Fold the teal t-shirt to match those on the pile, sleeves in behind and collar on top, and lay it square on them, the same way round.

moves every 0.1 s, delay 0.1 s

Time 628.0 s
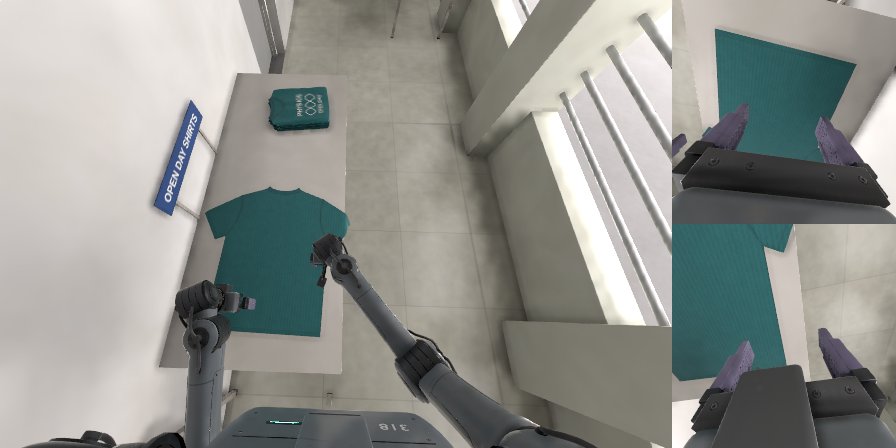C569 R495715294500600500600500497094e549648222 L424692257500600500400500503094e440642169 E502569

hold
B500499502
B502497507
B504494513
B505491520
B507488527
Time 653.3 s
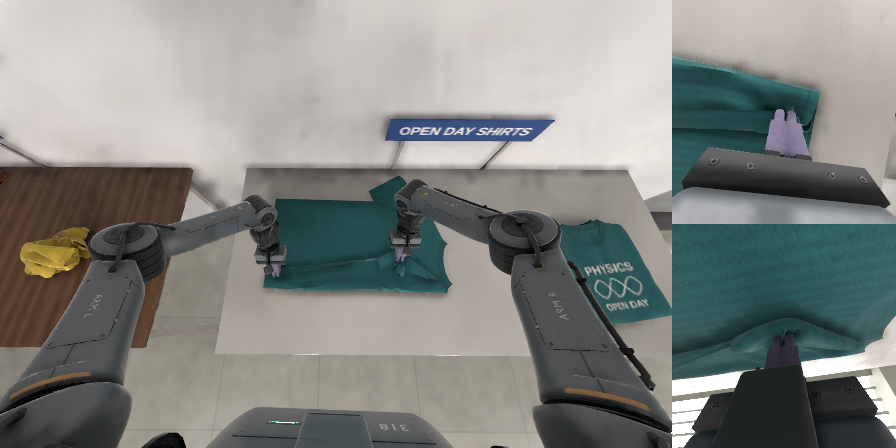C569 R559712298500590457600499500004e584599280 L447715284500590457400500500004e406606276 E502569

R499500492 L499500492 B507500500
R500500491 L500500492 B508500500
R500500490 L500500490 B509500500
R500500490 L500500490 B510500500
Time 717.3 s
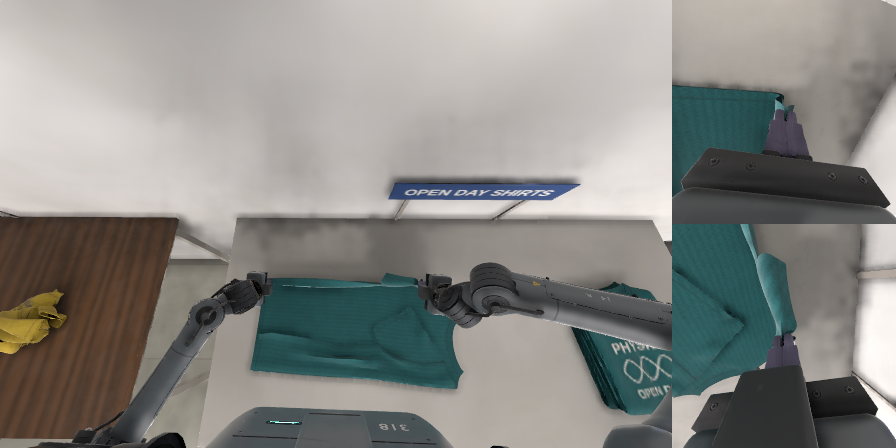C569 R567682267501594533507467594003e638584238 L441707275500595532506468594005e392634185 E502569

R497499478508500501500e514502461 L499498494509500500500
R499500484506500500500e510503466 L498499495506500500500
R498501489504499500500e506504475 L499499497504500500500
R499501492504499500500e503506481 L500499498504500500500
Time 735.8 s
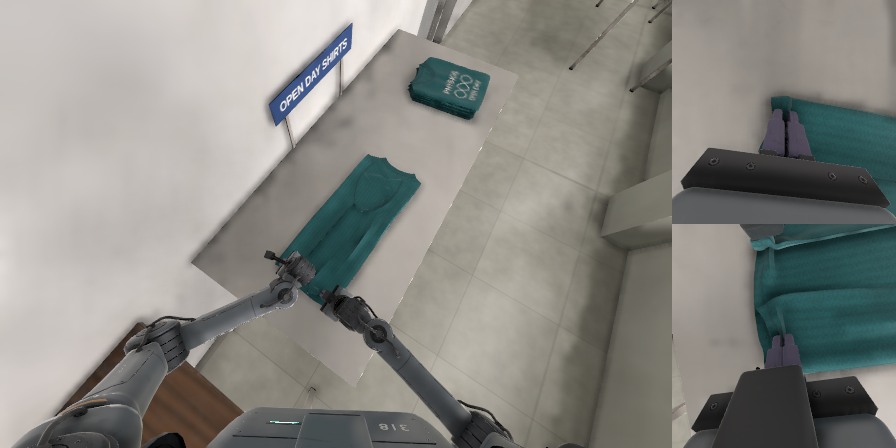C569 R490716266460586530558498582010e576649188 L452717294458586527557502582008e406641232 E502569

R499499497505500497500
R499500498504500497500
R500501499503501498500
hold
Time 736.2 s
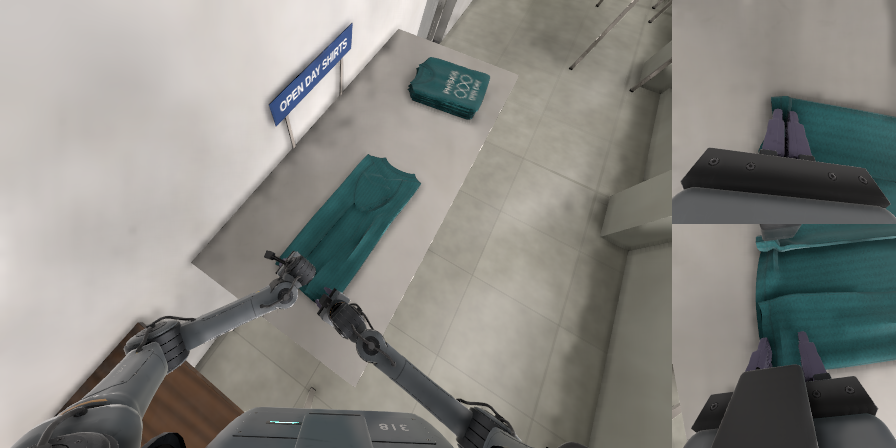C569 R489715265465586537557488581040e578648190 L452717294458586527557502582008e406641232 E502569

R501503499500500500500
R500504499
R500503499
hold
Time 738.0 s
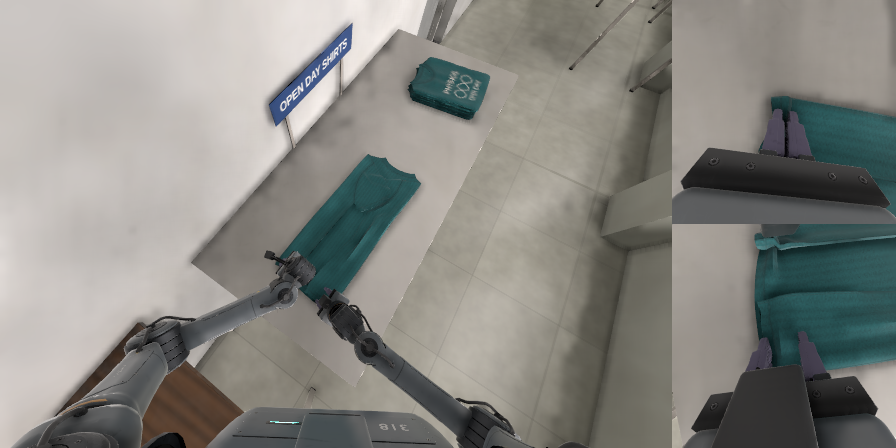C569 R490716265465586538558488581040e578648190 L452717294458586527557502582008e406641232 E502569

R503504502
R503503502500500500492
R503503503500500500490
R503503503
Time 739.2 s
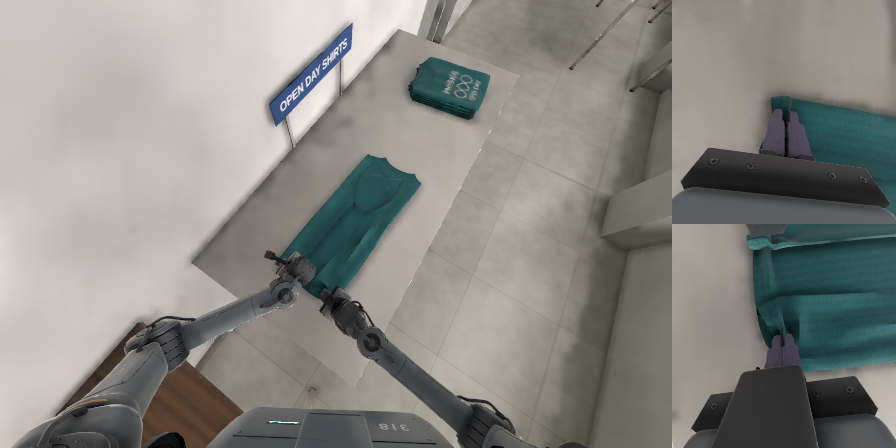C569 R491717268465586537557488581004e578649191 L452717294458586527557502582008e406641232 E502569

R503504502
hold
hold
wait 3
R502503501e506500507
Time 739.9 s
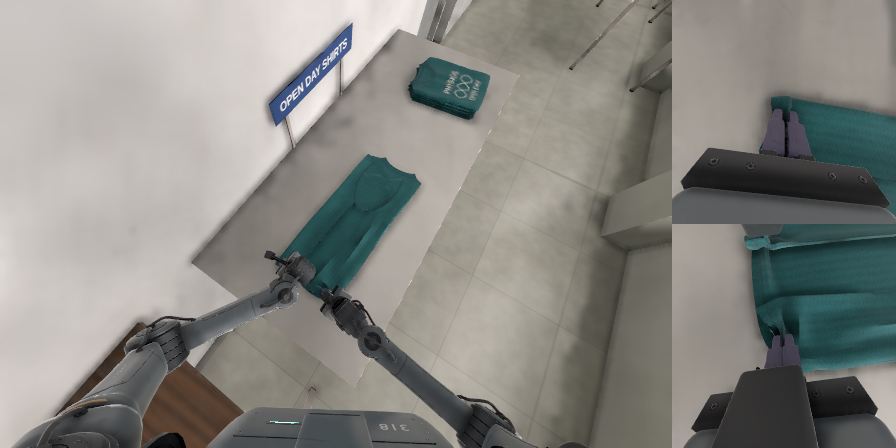C569 R491717268465586537557488581004e578649191 L452717294458586527557502582008e406641232 E502569

Re516499520
Re521498529
R502503500500500500500e521496532
Re519495533
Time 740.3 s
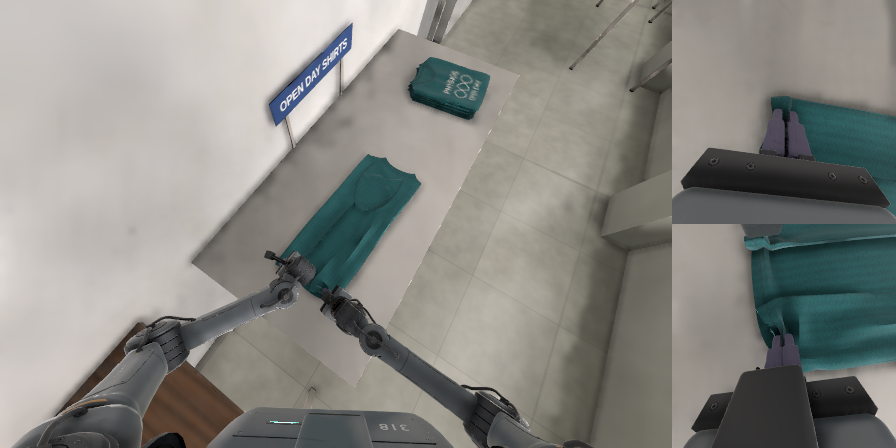C569 R491717268465586537557488581004e586648202 L452717294458586527557502582008e406641232 E502569

Re516494534
Re514493534
Re511492534
Re509491534
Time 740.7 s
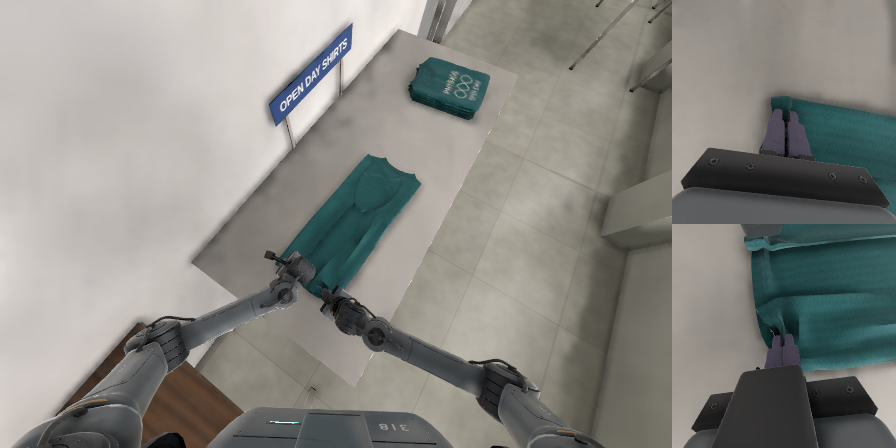C569 R492717268465586538558488581004e591646213 L452717294458586527557502582008e406641232 E502569

Re507490533
R502499500e506491526 L500498500
R503492501499500500500e506494513 L501490501
R502484501498500501500e506496503 L501484502500501500500
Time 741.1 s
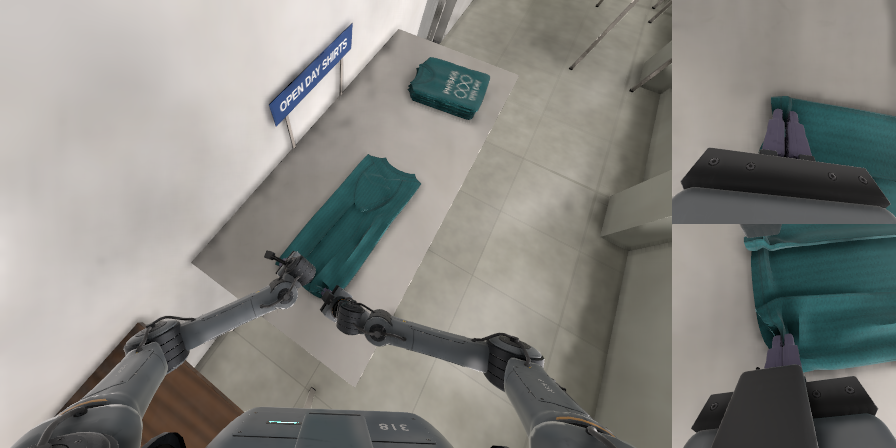C569 R492716268465586537557488581004e596641227 L452716294458587527557502582008e405640233 E502569

R501480502498500501500 L501480503
R501480502498500501500 L502480503
R502480502498500501500 L502480503
R502480503498500501500 L503480504
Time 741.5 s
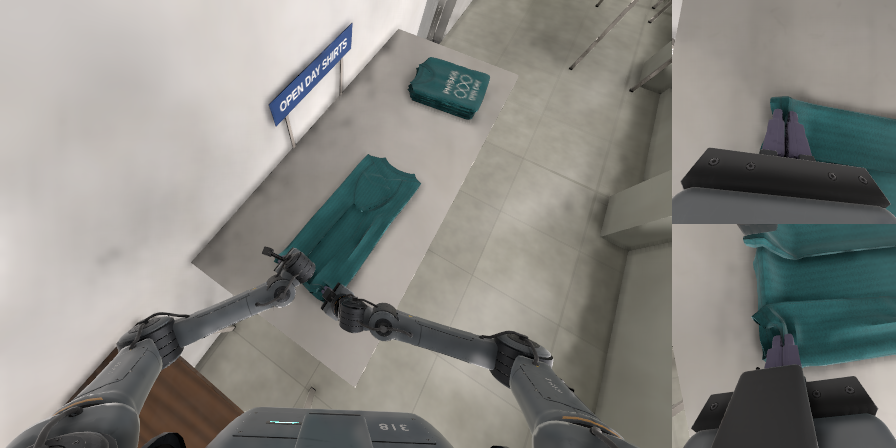C569 R493707269463586535558492581004e598640226 L453707295458587528558502581008e403638235 E502569

R502480503498500502500 L504479505499500499500
R502479504498500502500 L504479505499500498500
R503479504498500501500 L504479505499500498500
R503479505498500501500 L504479506498500498500
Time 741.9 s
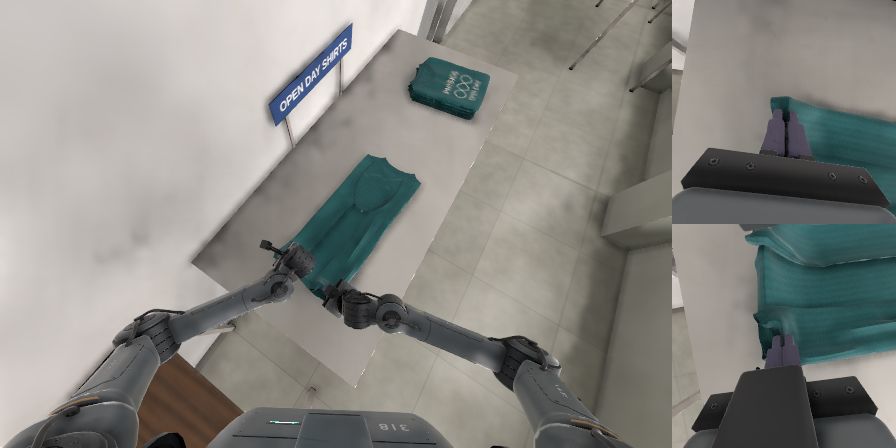C569 R494699270461586533558495581004e599640224 L454699297460587527558502581008e402637236 E502569

R504478507498500501500e497502499 L505479507498500498500
R505478507498500501500 L506478507499500498500
R506478508498500501500 L506477508499500498500
R506478507498500501500e492502508 L506478509
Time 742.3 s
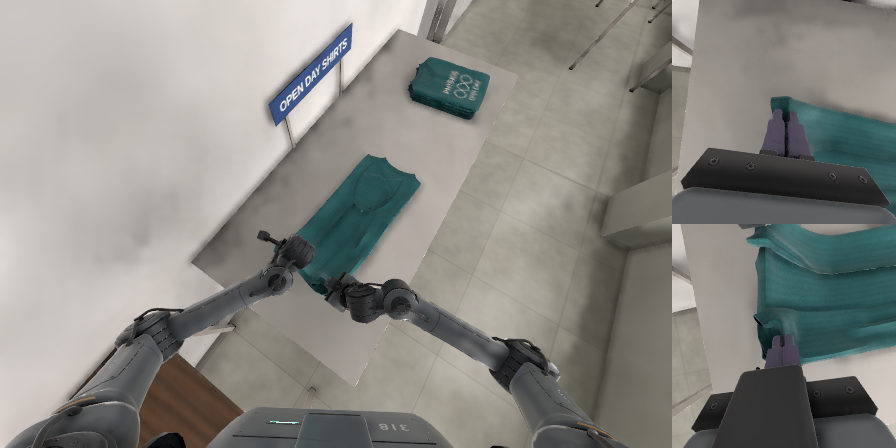C569 R496688274460586530558499581004e597641223 L457688301463590525558502581008e404638238 E502569

R506477508498500501500e494499516 L507478510499500499500e507498512
R506482508 L506481509499500499500
R503492504499499500500 L503491504
R500499499
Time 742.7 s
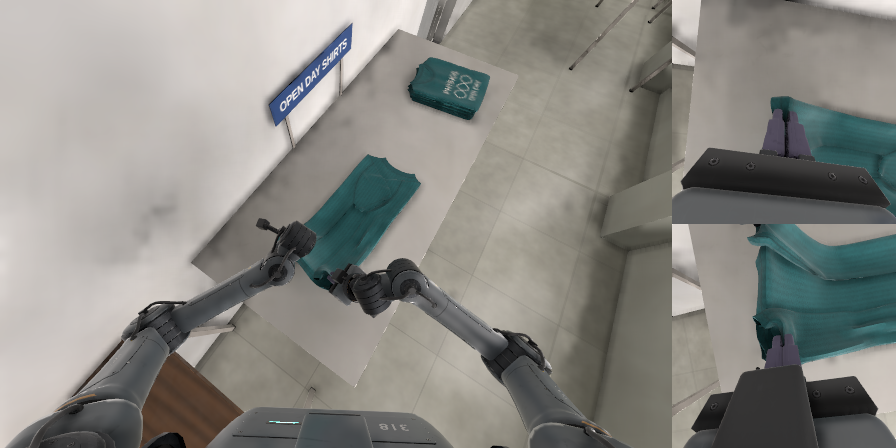C569 R499679277458586528558501581004e595641228 L460679305465590524558502581008e406637241 E502569

hold
L500500500
hold
hold
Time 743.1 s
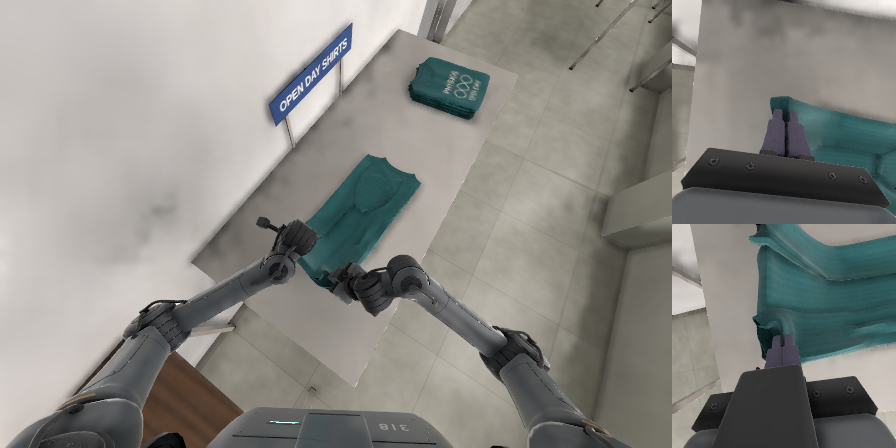C569 R499679277458587528558502582004e595641228 L460679304464590523558502581008e406637241 E502569

hold
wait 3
B501499500
B505497500
B512492500
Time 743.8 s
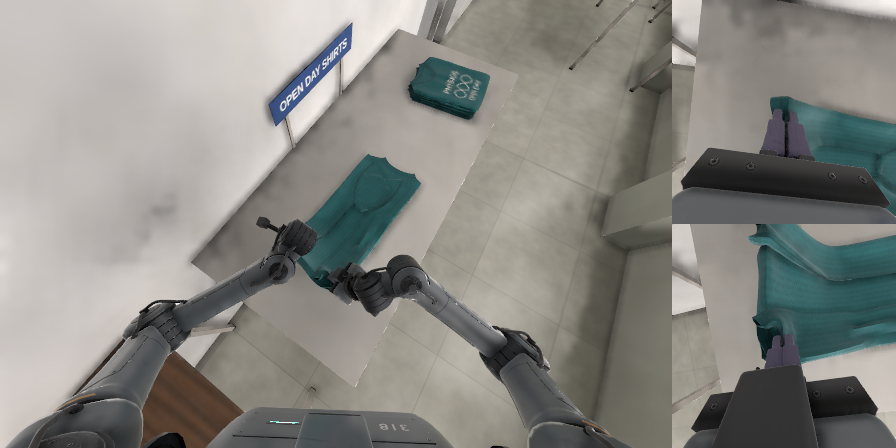C569 R498679276458587527558502582004e595641229 L459679304464590523558502581008e406637242 E502569

L501499502500500499500 B520486500
B527481500
B534477500
B539474500
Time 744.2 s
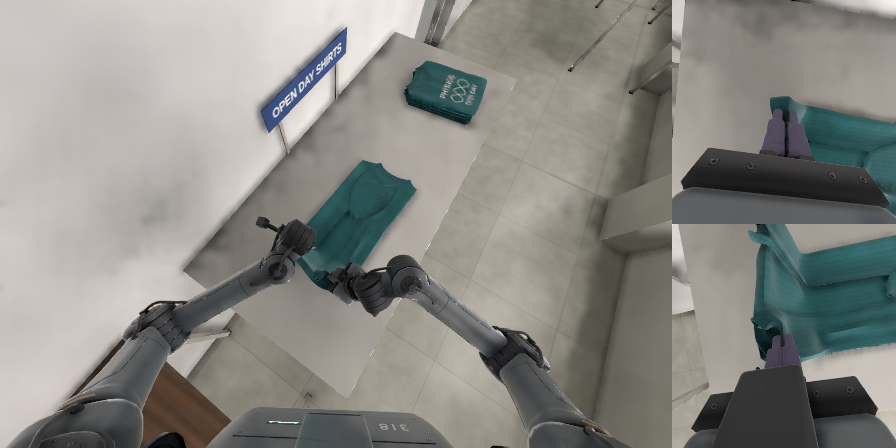C569 R498679276458587528558502582004e595641229 L460679304465591523558502581008e407637241 E502569

B544470499
B549467499
L501500501 B552465500
B554463500
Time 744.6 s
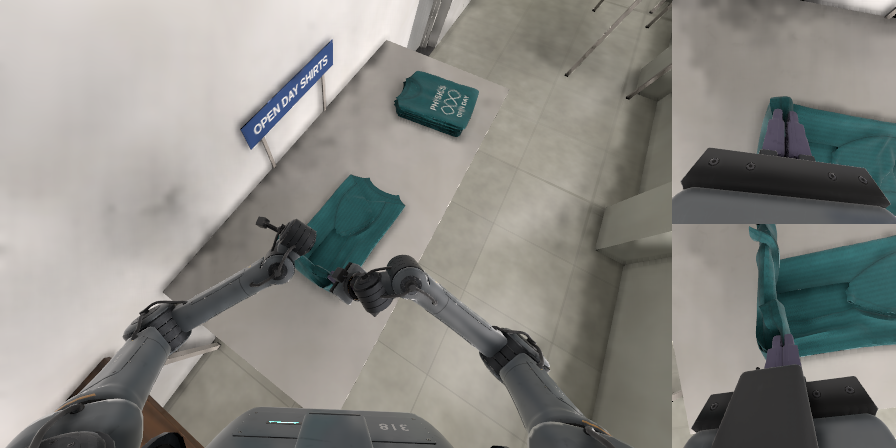C569 R499679277458587528558502582004e595641228 L460679304465591523558502581008e406637241 E502569

B555462500
B555463500
B554463500
B553464499
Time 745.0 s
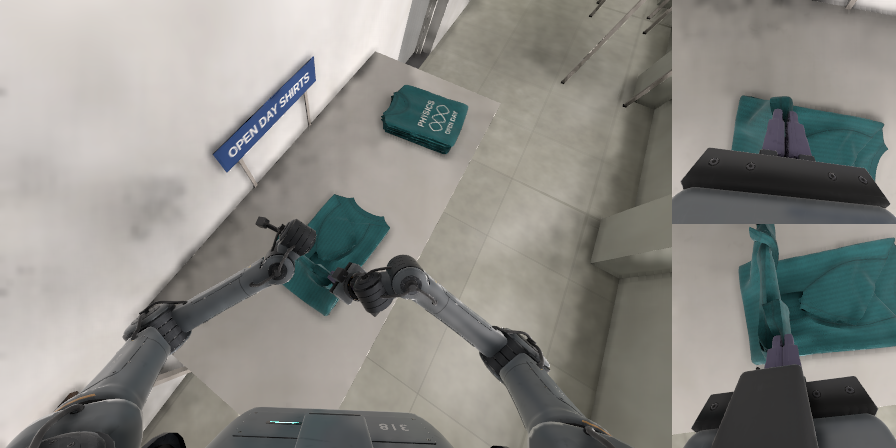C569 R499679277458587528558502582004e592641225 L460679304465591523558502581008e404637238 E502569

B550466499
B546469500
B541473500
B535476500
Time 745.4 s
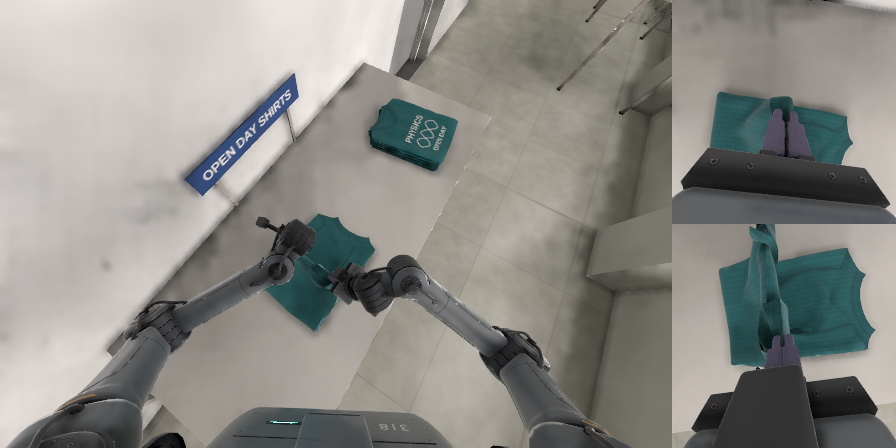C569 R499679277458587528558502582004e593641226 L460679304465591523558502581008e405638239 E502569

B529480500
B523484500
B515490500
B508495500
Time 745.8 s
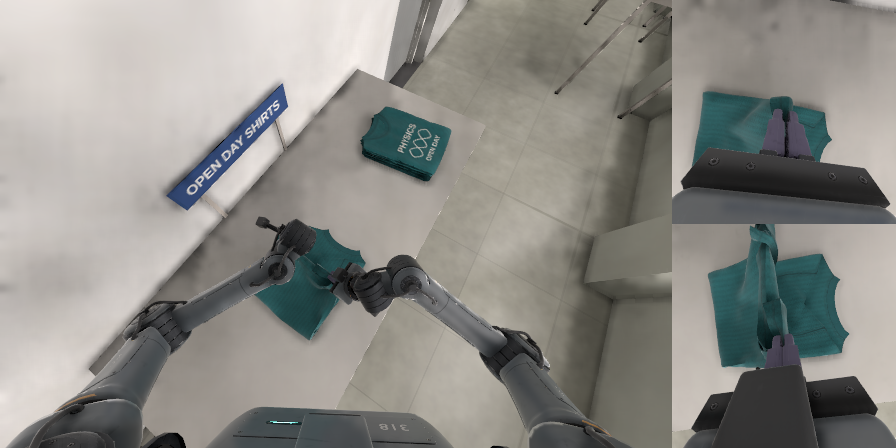C569 R499679277458587528558501582004e595641228 L460679305465591523558502581008e406638241 E502569

hold
hold
hold
hold
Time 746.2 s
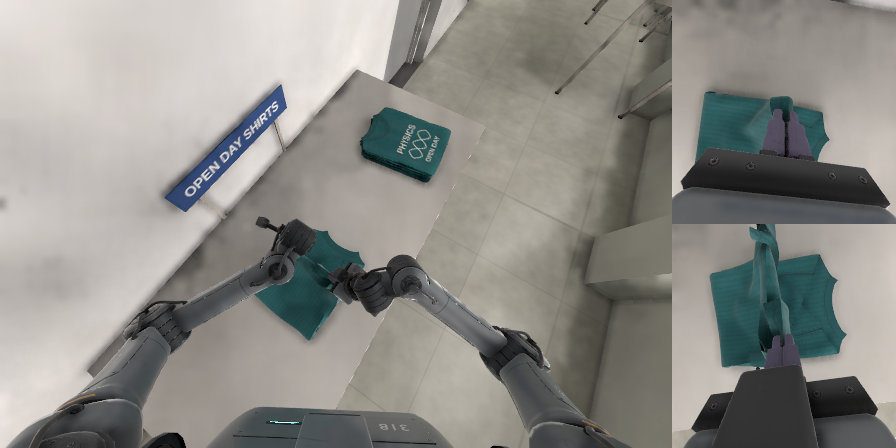C569 R498679277458587528558502582004e595641229 L459679304465591523558502581008e407637241 E502569

hold
hold
hold
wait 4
R502501502498500501500 L502501501498500501500
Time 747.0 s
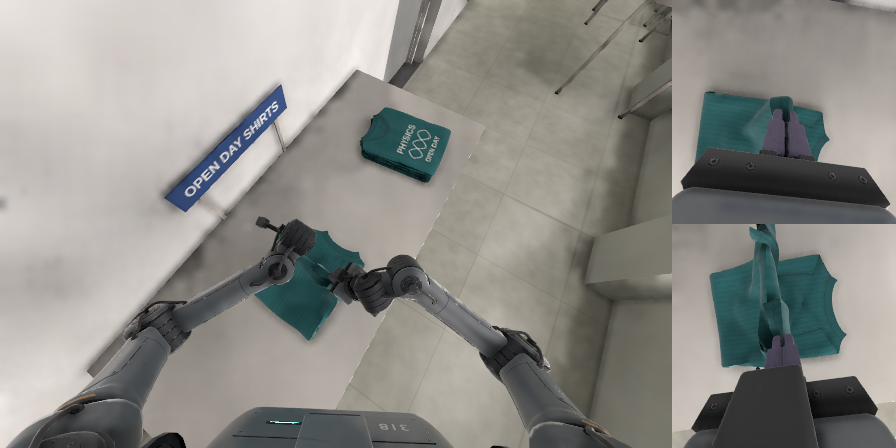C569 R499679277458587528558502582004e595641228 L459679304465591523558502581008e406637241 E502569

R503503503496500503500 L503503503496500503500
R505505505494500504500 L504505505495500503500
R505506505493500504500 L505506505494500504500
R504507505493500505500 L505508505493500505500
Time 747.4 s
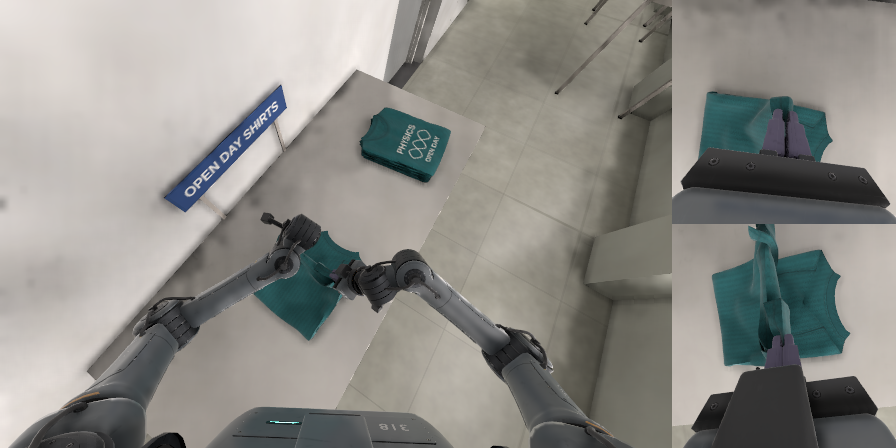C569 R500681278455586522557510581004e596640229 L461681306461591517558509581008e410638243 E502569

R505510506492500506500 L506510506493500505500
R506513506491500506500 L506512505492500505500e525507500
R506515506491500506500 L506514506492500505500e530511493
R506517506491500506500 L505518505492500505500e531509496
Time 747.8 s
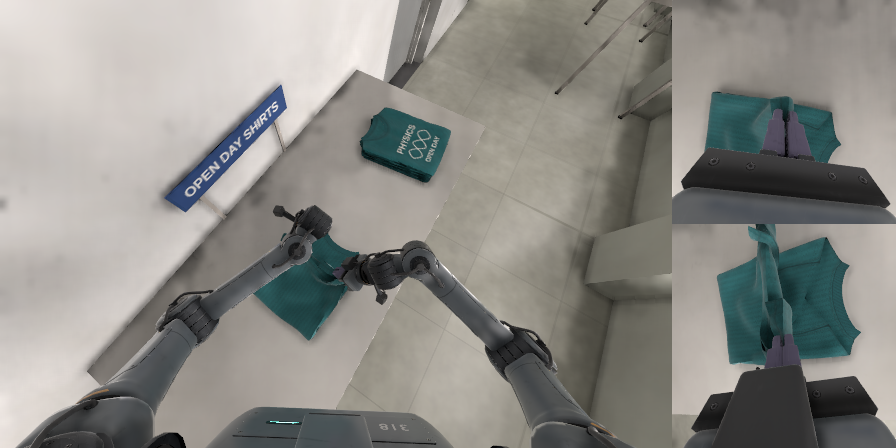C569 R503687281446584509556527579004e597639229 L464686309453588505556525579008e423641244 E502569

R506519506490500506500 L505520505492500506500e528503503
R505519506491500506500 L505520504492500506500
R504520505491500506500 L504520505492500505500
R503521503491500506500 L504520504492500505500
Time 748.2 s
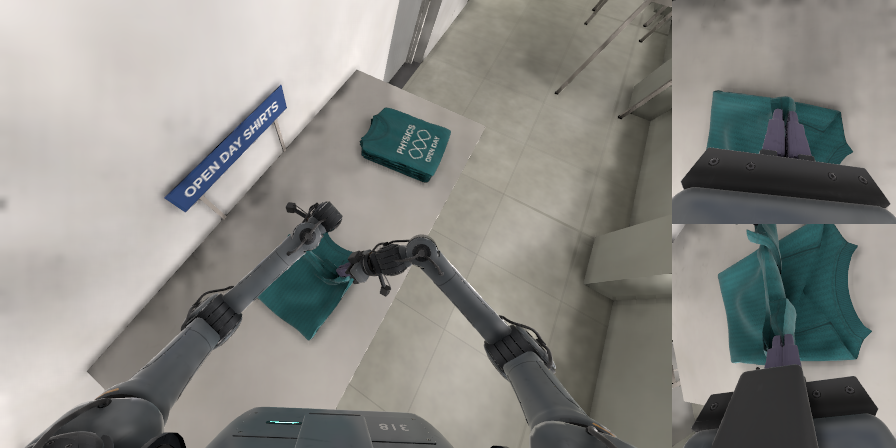C569 R505696284438579497552544573004e596639231 L466696311446584494553540575008e435641248 E502569

R502520503492500506500 L503520503492500505500
R503519502493500505500 L502519502493500504500
R502517502493500504500 L502518502494500504500
R501515502494500503500 L502515502495500503500
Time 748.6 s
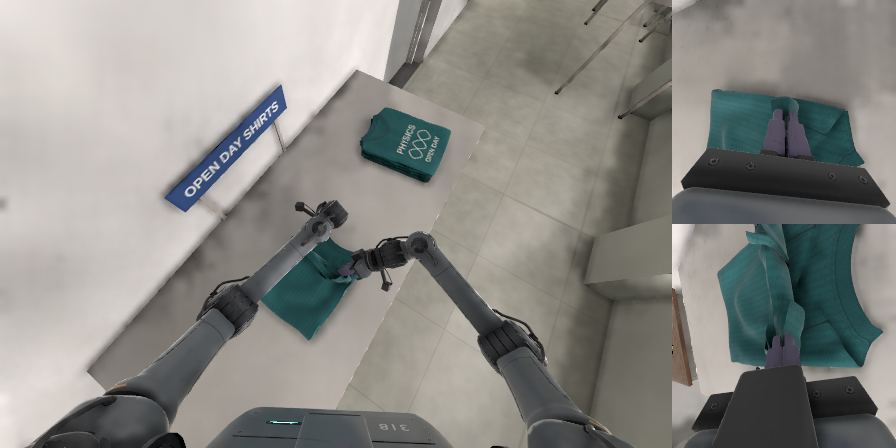C569 R506703285433573489549555568004e594640233 L467703312440579485550551570007e442639252 E502569

R501512502495500503500 L501511502496500502500
R501507500 L500507500
hold
hold
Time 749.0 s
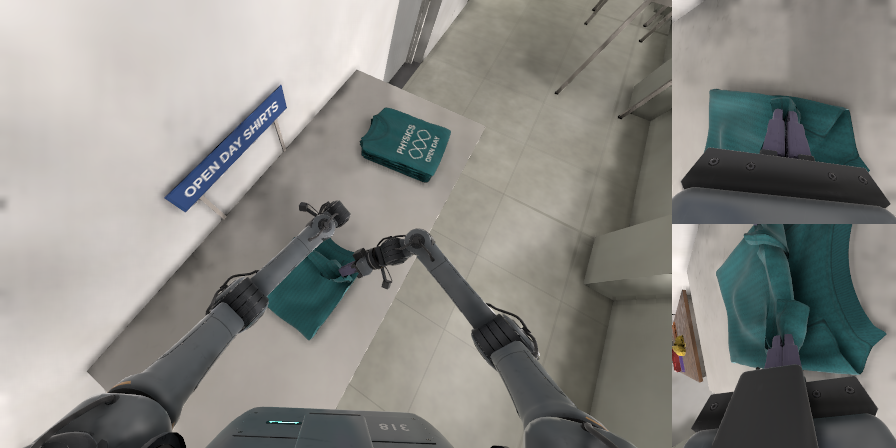C569 R506708285430570484546561565004e591640236 L467708312438576481548556567007e448636255 E502569

hold
hold
hold
R502502503 L502501501500500501500
R504503506 L503503503
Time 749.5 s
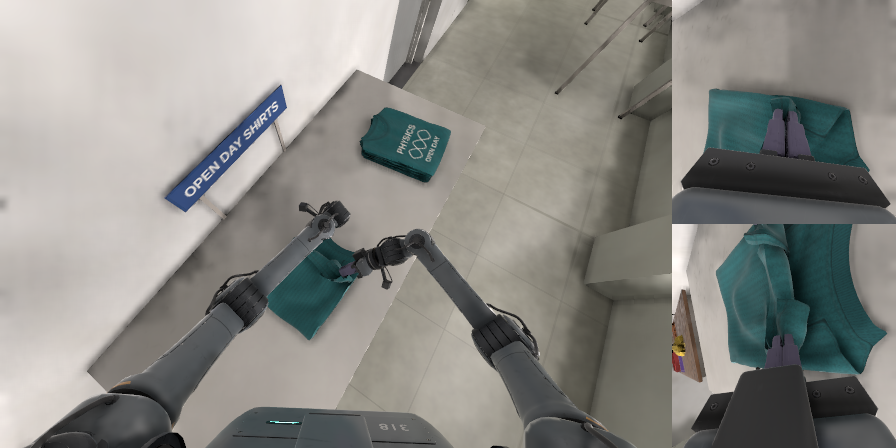C569 R506708285430570485547560565004e591640236 L467708312438576482548556568007e448636255 E502569

R505503507 L504502505
R504502506500500500514 L503502504500500500511
R502501504 L503501503
R502501503501500499522 L502500503501500499519
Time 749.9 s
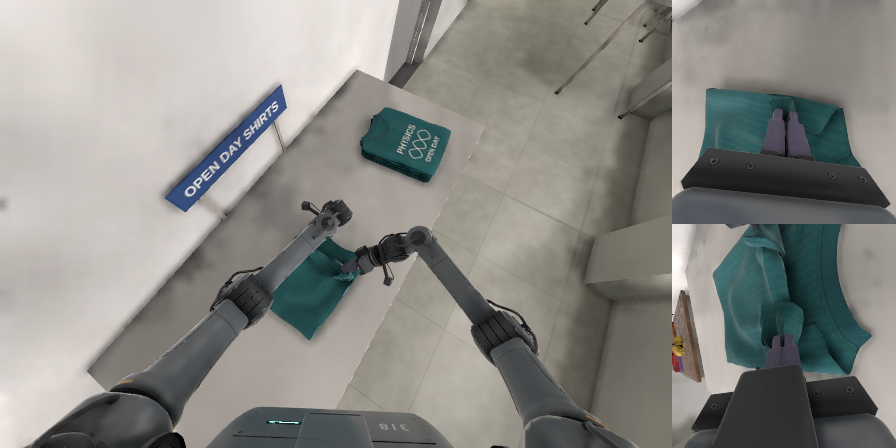C569 R508709288430570485546560565004e591639238 L468709314438576482548556567007e451635257 E502569

R502500502502500498500 L502500503502500499500
R502500502502500498500 L501501502502500499500
R502500503502500499500 L502500502502500499500
R502500504503500499500 L502500503502500498500
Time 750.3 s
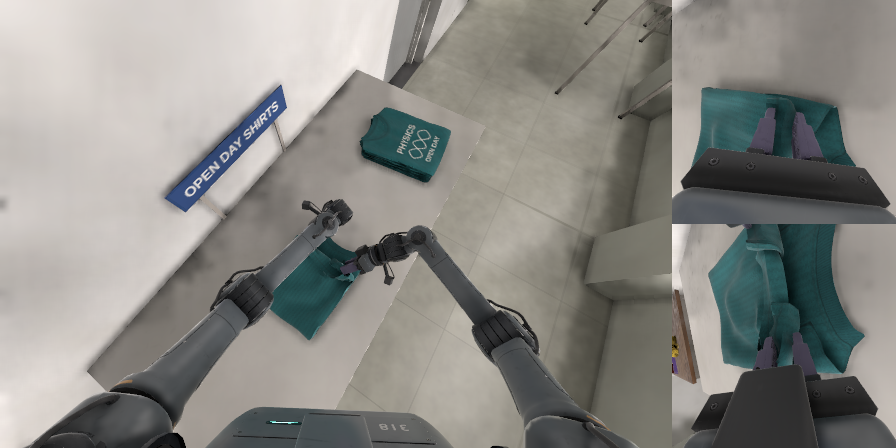C569 R509709289432572486548558566026e591639238 L469709315439577484549553569026e451634257 E502569

R504500506504500498500 L504500506504500498500
R505500508505500497500 L505500508506501498500
R508500511507500497500 L508500511507501498500
R510500513507501497500 L509500513506501498500
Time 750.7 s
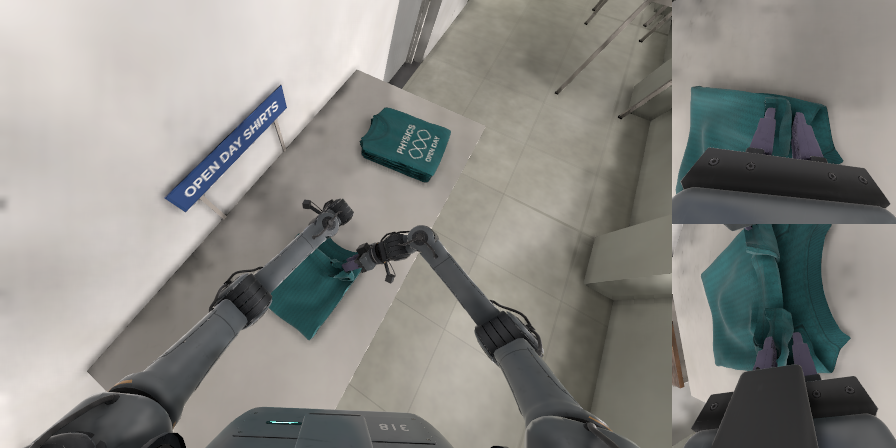C569 R511709293435575493550550571026e593638237 L472709319441580491551546573026e451634257 E502569

R511500514506501497500 L511500514506501497500
R510500515507500497500 L511500514507501497500
R509500512507500497500 L508500512507500498500
R508499509506501497524 L507499509506500498524
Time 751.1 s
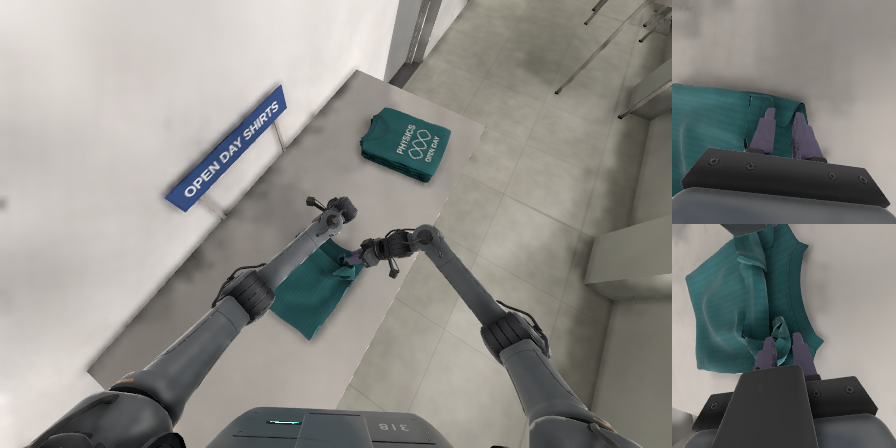C569 R516709299438579501552540575026e596637237 L476709325444583500553536576026e453633259 E502569

R506498506507501498500 L506497506506501499500
R505495504508501500500 L504495504506501500500
R505491502507501500500 L503492502506501500500
R506488501507502500500 L504488502506501500500
